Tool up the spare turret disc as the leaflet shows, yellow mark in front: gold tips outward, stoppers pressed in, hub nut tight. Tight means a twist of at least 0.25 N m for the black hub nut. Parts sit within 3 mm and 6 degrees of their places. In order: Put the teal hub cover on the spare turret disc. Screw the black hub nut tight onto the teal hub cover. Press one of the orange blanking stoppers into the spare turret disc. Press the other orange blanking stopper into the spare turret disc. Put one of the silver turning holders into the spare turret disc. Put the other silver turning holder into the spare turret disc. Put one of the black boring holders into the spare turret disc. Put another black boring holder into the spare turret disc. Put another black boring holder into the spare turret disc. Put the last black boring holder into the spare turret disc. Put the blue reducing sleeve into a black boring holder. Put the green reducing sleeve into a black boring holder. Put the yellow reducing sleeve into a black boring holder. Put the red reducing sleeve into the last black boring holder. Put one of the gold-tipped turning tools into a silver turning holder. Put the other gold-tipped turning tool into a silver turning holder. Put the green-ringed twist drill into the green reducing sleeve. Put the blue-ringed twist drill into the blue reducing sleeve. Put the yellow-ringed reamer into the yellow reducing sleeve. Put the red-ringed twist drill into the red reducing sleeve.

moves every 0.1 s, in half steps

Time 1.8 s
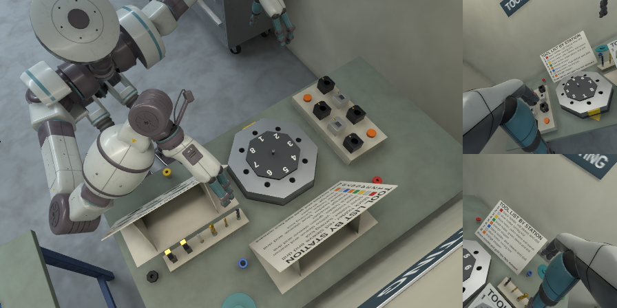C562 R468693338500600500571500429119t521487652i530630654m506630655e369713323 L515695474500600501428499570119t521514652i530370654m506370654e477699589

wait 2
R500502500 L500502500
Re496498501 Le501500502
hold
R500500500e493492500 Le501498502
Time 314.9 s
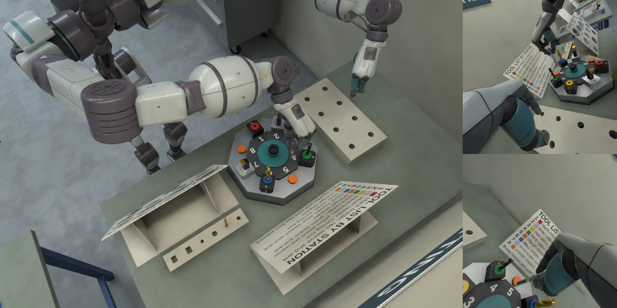C562 R531725382487597481567494426000t521545653i524570655m509555579e423638358 L588729439500600500525500597024t522473653i522411655m508446592e524691544

R538494600498466501500e534516533
R535498599497466502500e533558517 Le498498501
R532504591497468502500e532588508
R527516573498476501500e530592509
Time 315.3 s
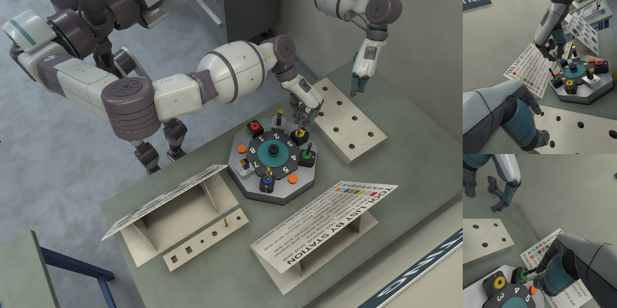C562 R539724403491597476583494445000t521545653i524570655m509555579e430648363 L588728439500600500525500597024t522473653i522411655m508446592e524690544

R521530549498484501500e519590504
R511538527500490500500e511582498
R505532511500496500500e505570497
R499520503
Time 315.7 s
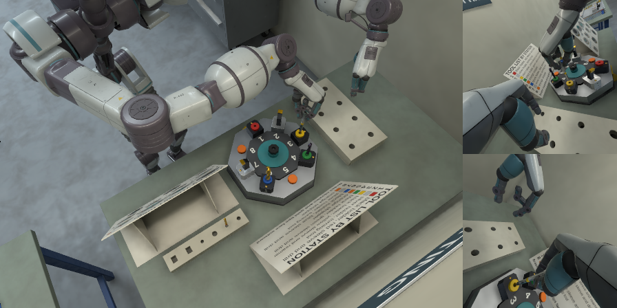C562 R542730410492596475588495452000t521545653i524570655m509555579e433664364 L588728439500600500525500597024t522473653i522411655m508446592e524691544

hold
hold
hold
hold
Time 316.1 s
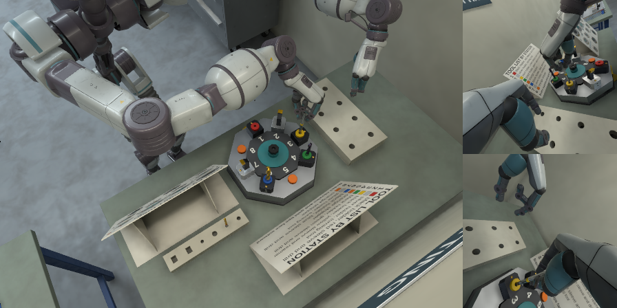C562 R542731411492596475588495452000t521544653i524570655m509555579e433666364 L588728439500600500525500597024t522473653i522411655m508446592e524691544

hold
hold
hold
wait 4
R499502498499498498500e497514495
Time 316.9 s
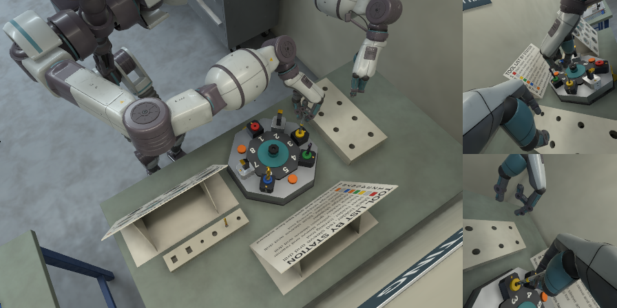C562 R542731411492596475588494452000t521544653i524570655m509555579e433666364 L588728439500600500525500597024t522473653i522411655m508446592e524691544

R497506499e496524493
R497506499501498497500e494528492
R500504500e497524495
R500506500e499518498
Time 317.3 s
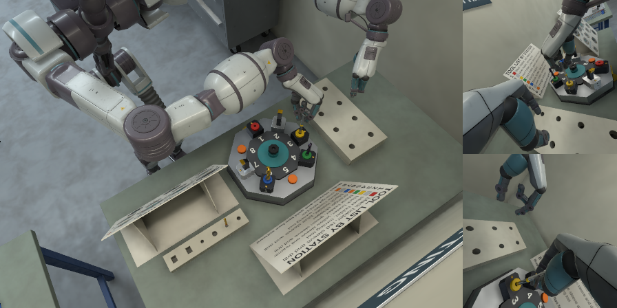C562 R542732410494597475588493453000t521544653i524570655m509555579e432671362 L588728439500600500525500597024t522473653i522411655m508446592e524691544

R500508500
R500510500
R500510500
hold
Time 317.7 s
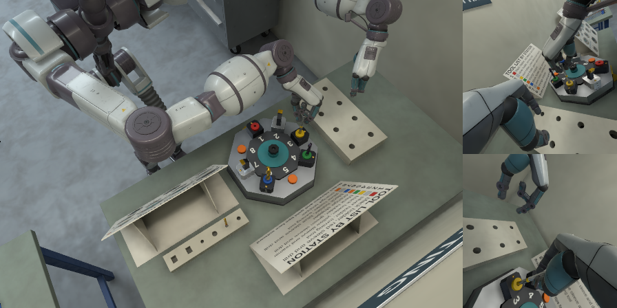C562 R542734410494597475588493453000t521544653i524570655m509555579e432673362 L588728439500600500525500597024t522473653i522411655m508446592e524691544

R500502500
hold
hold
R501512502498500501500t502509498i501492498m500501500
R501524502e504532507
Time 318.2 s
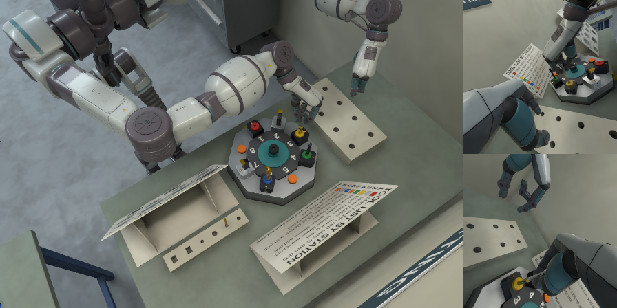C562 R542736411494596474588493453000t522545653i524570655m509556579e433674363 L588728439500600500525500597024t522473653i522411655m508446592e524690544

R501538502498502501500e501554504
R500544500e501546504
R500536500499500498500e498528501
R500522500
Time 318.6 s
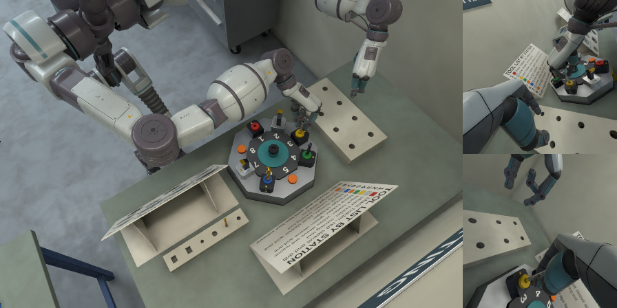C562 R542744411494596473588493453000t522545653i524570655m509556579e433683363 L588728439500600500525500597024t522473653i522411655m508446592e524691544

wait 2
R500502500
hold
Rt500506498i501493498
Rt500502499i500498499
R500502500t500499500i500501500
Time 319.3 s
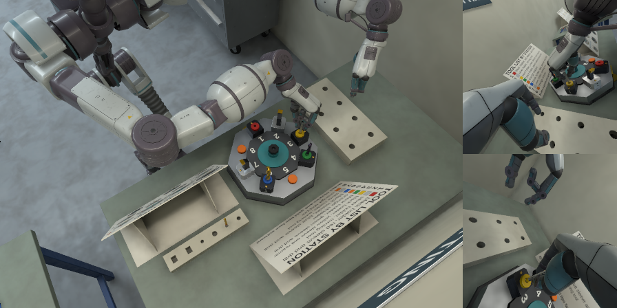C562 R542745411494596473588493453000t522545653i524571655m509556579e433683363 L588728439500600500525500597024t522473653i522411655m508446592e524691544

hold
R500502500t500499500i500501500
Ri500501500
Rt501497500i500503500
Rt500493500i499507500m500499503
Rm500499504
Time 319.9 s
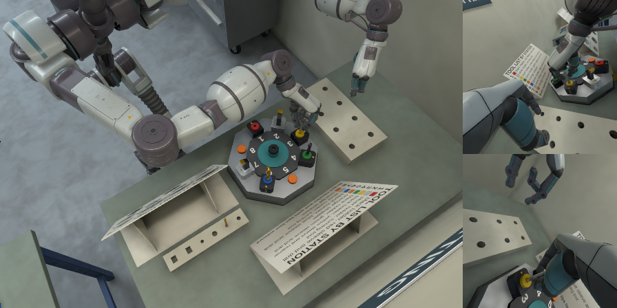C562 R542745411494596473588493453005t522541653i524575655m509556580e433684363 L588728439500600500525500597024t522473653i522411655m508446592e524691544

Rt499496500m500499509
Rm500500505
R500498500 L499500498t500499500i500502500
R500484500m500500503 L493502486500502500500t499495500i500505500
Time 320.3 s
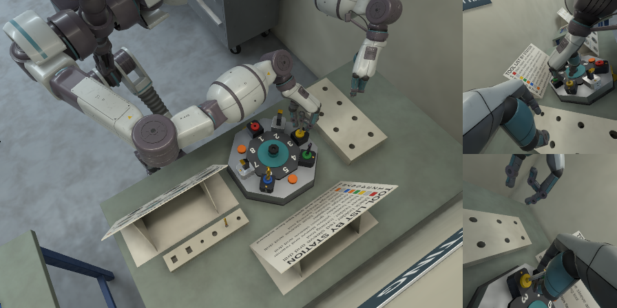C562 R542745411494596473588493453010t521537653i523579655m509555587e433684363 L588728439500600500525500597024t522473653i522412655m508446592e524691544

R500466500m500500503 L483504468500504500500t500492500i501508500
R500446500 L470506441500508500500t499491500i500505500
R495436496501498502500m500500503e497462492 L459508421500512500500t500497500i500505500
R481438486501496502500e484462477 L453510409500514500500t500497500i500504500
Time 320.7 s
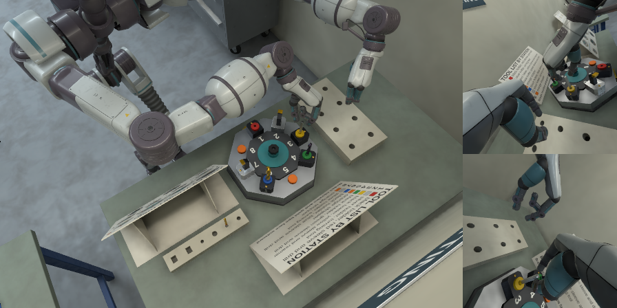C562 R541735411494596473588493454010t521537653i523579655m509555590e432678362 L582730427500600500530500595012t521464653i523418655m508446592e525693537

R464448476503494501500e470472460 L451510403498516501500t500499500
R441456462506492501500m500500502e448482436 L449510399498516501500t501495499i501506499m500500498e510510428
R426458451507490503500e431484423 L450508401500514500500t500499500i500501500m500499501e509508427
R417454445507488503500e419482419 L449508402500514500500t500498500i500502500m500499500e506510426
